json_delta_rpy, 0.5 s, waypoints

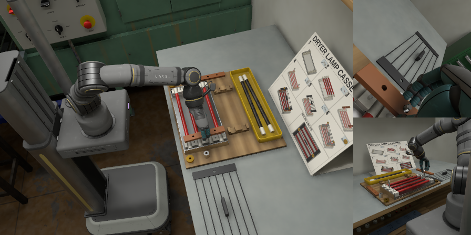R 489 -165 95, 0 1 -100, 10 -99 -1, 19, tips 11 23 104, 20 54 105, 5 55 106. Base. Camera 460 -816 1009, -6 63 -78, 99 -8 -13

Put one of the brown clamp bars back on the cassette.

{"arm": {"position": {"x": 0.0, "y": -0.5, "z": -15.2}, "rotation": {"roll": 0.0, "pitch": -0.1, "yaw": 0.0}, "grip": 0.05, "thumb": {"thumb_x": 1.9, "thumb_y": 16.9, "thumb_z": -4.9}, "index": {"index_x": -1.2, "index_y": -8.6, "index_z": -2.7}, "middle": {"middle_x": -0.6, "middle_y": -7.8, "middle_z": -3.2}}, "base": {"forward": 0.2, "left": -0.1, "turn_left": 0.0}}
